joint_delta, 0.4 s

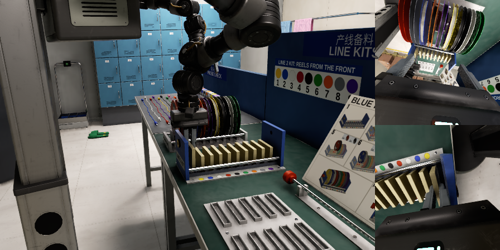R joints 69 0 -118 105 -68 -27 118, 318 -40 84, 0 0 -100, -97 24 0, 10. L joints 92 42 -107 95 -55 23 42, 524 215 293, -12 -48 -87, 97 -24 0, 110. Torso joints 925. Base. Camera -99 -819 413, 45 85 -28, 88 -47 -3

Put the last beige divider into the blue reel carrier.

R495502497493505496491490 L500499500500500500501500 B500500500
